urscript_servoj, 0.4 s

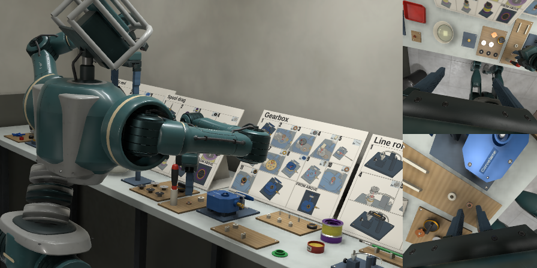R joints 81 15 -88 101 -98 91 -51, 393 4 851, 0 0 -100, -69 -72 0, 28. L joints 144 62 -106 113 -54 109 -126, 330 276 1131, 0 0 -100, 0 -100 0, 110. Torso joints 327. Base. Camera -811 -1435 1416, 64 74 -20, 76 -64 5
servoj([1.4157, 0.2702, -1.5367, 1.7675, -1.7174, 1.5969, -0.8863]) # right
rq_move(189) # right
servoj([2.5099, 1.0741, -1.8587, 1.9720, -0.9453, 1.8981, -2.2029]) # left
rq_move(0) # left
set_torso([0.327])
set_base([0.000, 0.000, 0.0000])

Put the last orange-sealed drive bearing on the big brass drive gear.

servoj([1.4023, 0.2703, -1.5479, 1.7646, -1.7341, 1.5838, -0.8864]) # right
